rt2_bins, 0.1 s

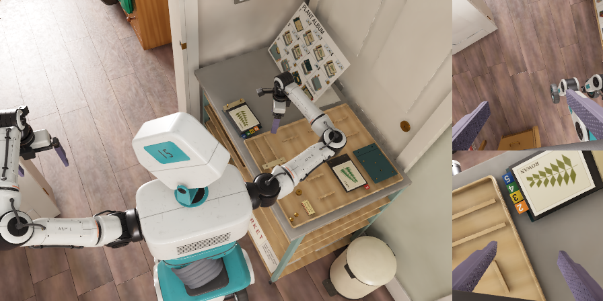R 452 -461 71, 1 0 -100, 92 -38 1, 102. L 324 432 313, 0 0 -100, 0 -100 0, 128. Base. Camera -442 99 1476, 49 -19 -85, -30 -95 4

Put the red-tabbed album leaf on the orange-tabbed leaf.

0 113 116 128 128 128 114 52 128 128 128 128 128 128 0 128 128 128
